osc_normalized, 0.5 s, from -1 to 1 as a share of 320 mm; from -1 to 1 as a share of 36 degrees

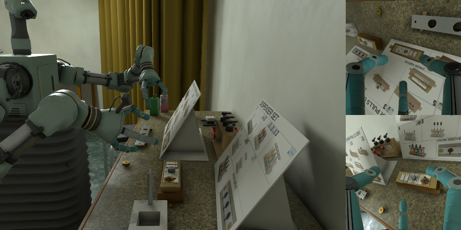R 486 -354 185, 78 44 -44, -8 -63 -77, 96, tips 0 -56 146, 48 28 146, -48 28 146. L 518 63 194, 15 -52 -84, -42 74 -53, 67, tips 0 42 147, 36 -21 146, -36 -21 146. Base. Camera 505 -1058 430, 9 96 -25, 100 -9 1

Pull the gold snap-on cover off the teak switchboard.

[0.085, 0.064, -0.046, 0.149, 0.369, -0.276, -0.36, 0.000, 0.000, 0.000, 0.000, 0.000, 0.000, 0.000, 0.000, 0.000, -0.007, -0.001, 0.015, 0.336, -0.393, -0.227, 0.05, 0.000, 0.000, 0.000, 0.000, 0.000, 0.000, 0.000, 0.000, 0.000, 0.000, 0.000, 0.000]
